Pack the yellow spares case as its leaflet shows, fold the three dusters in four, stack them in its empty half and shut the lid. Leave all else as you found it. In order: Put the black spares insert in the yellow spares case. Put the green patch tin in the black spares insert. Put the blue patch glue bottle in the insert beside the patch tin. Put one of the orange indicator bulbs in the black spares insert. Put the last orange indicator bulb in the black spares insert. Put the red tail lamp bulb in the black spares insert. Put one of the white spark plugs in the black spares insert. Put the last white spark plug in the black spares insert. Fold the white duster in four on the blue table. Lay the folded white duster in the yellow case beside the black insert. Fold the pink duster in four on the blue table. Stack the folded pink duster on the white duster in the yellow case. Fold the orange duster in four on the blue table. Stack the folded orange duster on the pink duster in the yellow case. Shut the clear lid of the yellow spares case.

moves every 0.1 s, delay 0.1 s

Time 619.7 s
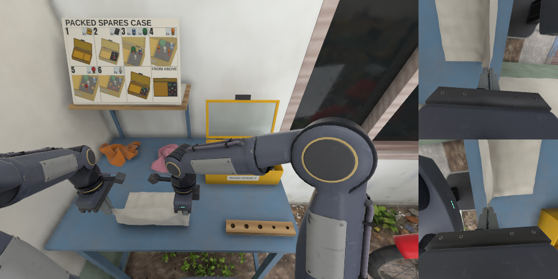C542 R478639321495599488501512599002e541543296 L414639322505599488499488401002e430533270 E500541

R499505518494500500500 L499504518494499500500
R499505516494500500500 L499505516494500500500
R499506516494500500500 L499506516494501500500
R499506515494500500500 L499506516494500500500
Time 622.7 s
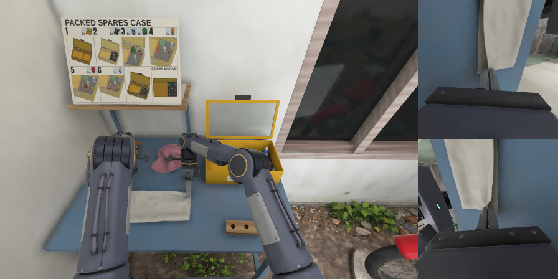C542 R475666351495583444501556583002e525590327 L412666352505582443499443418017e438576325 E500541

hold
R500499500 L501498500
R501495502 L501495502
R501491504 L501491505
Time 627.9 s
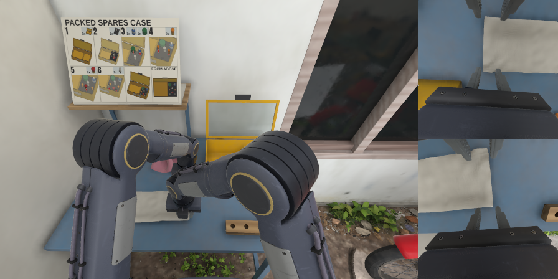C542 R475660326494600508600506499033e517543285 L475660354494600492400494501033e457549304 E500541

R500517502 L502518501
R500516502 L502515500
R500512501 L502512499
R500509499 L501509500
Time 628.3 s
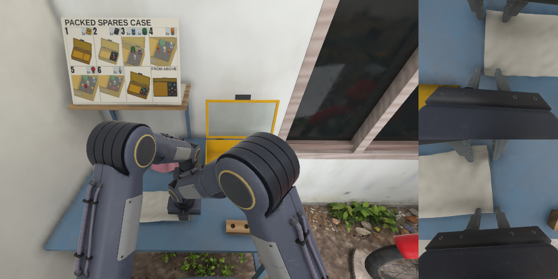C542 R475667327494600508600506499033e514547289 L475667354494599492400494501033e459553307 E500541

R500507499500500500500 L500507500
R501508498 L500507499
hold
hold
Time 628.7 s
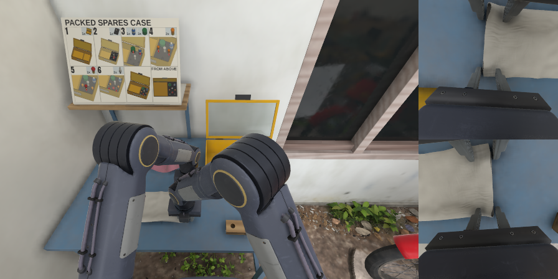C542 R475670327494600508600506499033e512548290 L475669355494600492400494501033e459554309 E500541

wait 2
R499501499500500500496 L499501499500500500496
R498501499500500500491 L498501499500500500491
R497500499 L497501499e503501500
R496500499500500501486 L496501499500500501486
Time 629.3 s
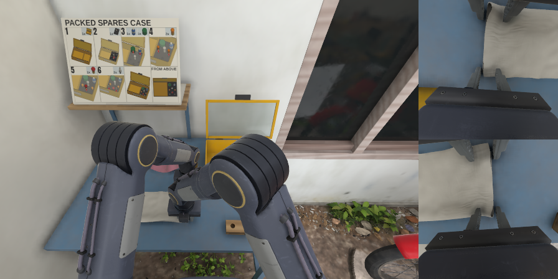C542 R475670327495600508600505499028e511549290 L475669355495600492400495501031e459554309 E500541

R497500499 L495501499
R497500500500500500490 L496501499500500500491
R496500499500500500490 L494501499500500500490
R495500499500500500494 L495501498500500500494e493501503
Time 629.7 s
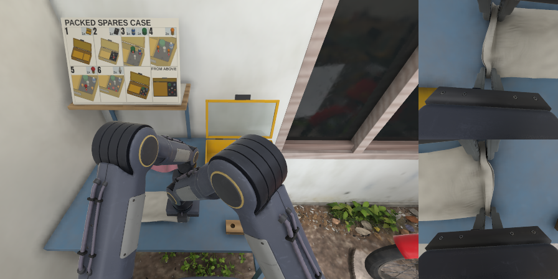C542 R473670328495600508600506500012e511549290 L473669355494600493400494501011e459554309 E500541

R497500499500500500494 L496501498500500500495
R499500499500500500494
hold
hold
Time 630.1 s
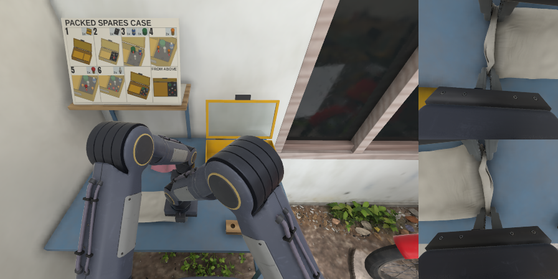C542 R472670327494600508600506499009e510549290 L472669355495600493400495501008e457554309 E500541

hold
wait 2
R500488499500499499500 L497489499500498500500
R500476499500497499500 L495477499500497500500
R499471499501496499500 L495472499500497499500
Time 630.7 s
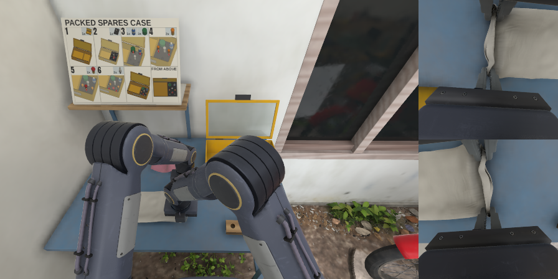C542 R472666327495600507600505501009e513547287 L471666354495600492400495499004e455551306 E500541

R500472499500496499500 L496472499500497499500
R503473501500495498500 L497473499500494499500
R507474502501492498500 L499474499500492498500
R508475502501491498500 L500475499500491498500
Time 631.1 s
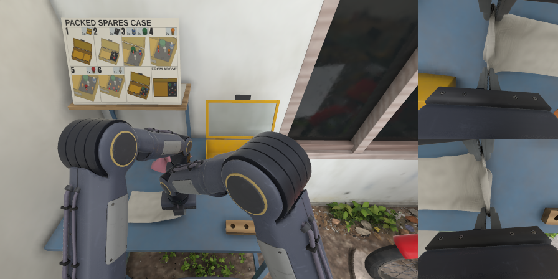C542 R472654328496600508600503509009e519542284 L470654354497600492400497492004e451546301 E500541

R509475502500490498500 L500474499500490498500
R508475502500490498500 L500475500501490498500e498492488
R508475501500491498500 L499474500501490499500
R508475501501491498500 L500474499500490499500
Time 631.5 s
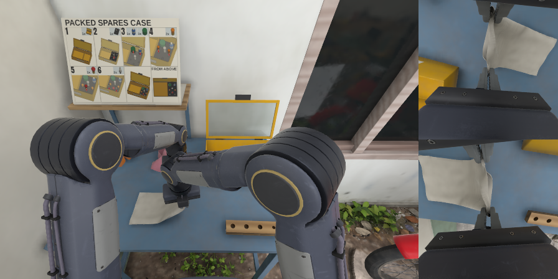C542 R476643329498600508597500524009e526538281 L470643355502600493403500477004e449542295 E500541

R508475502501490498500 L500474499500490498500
R508475502500490498500 L500475499500491498500
R509475502500491498500 L500476500500491498500
R512478504501490498500 L504478500501489499500
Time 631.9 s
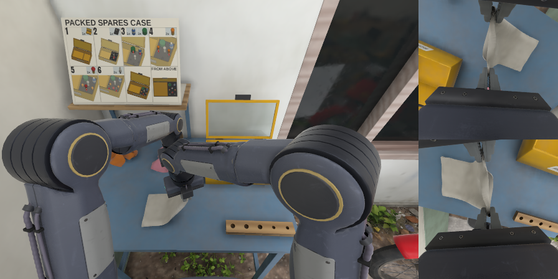C542 R479632330499600508593498538009e532536279 L469632355505600494407503463004e446539290 E500541

R516482506501488499500 L508481500501488499500
R518483508501488499500 L510483499501488499500
R519483508501488499500 L510483499501488499500
R518482507501488499500 L510482500501488499500
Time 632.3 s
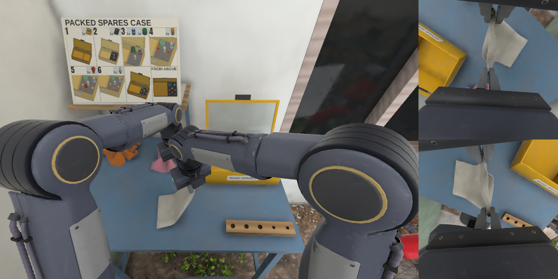C542 R486624333499600509585495553009e540534278 L472624355508600496415505447004e446537286 E500541

R519482507501488499500 L510482500501488499500
R518483508501488498500 L510483500501488499500
R517483507501488498500 L510483500501488499500
R518483507501489499500 L510483499501488499500e507498494
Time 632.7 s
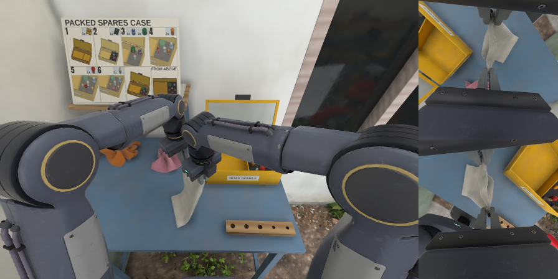C542 R494616337499599510573493568009e547533276 L476617355510600499427507432004e447536284 E500541

R518482508501488499500 L510482499501488499500
R518482508501488499500 L510482500501488499500
R518483507501488499500 L510483500501488499500
R518483507501488499500 L510483500501488499500
